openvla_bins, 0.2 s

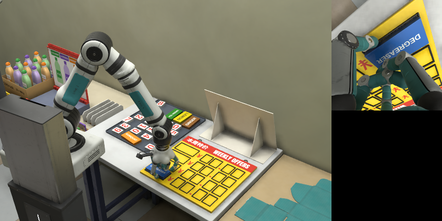R -15 262 1763, -1 76 65, 62 -50 60, 66, tips 0 -37 147, -14 4 118, 26 35 146, -26 35 146, 20 7 92. Base. Camera 1173, -4 -85 -52

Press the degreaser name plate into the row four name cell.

128 127 127 126 128 128 107 128 128 128 128 128 128 128 128 128 128 128 128 128 128 128 128 128 128
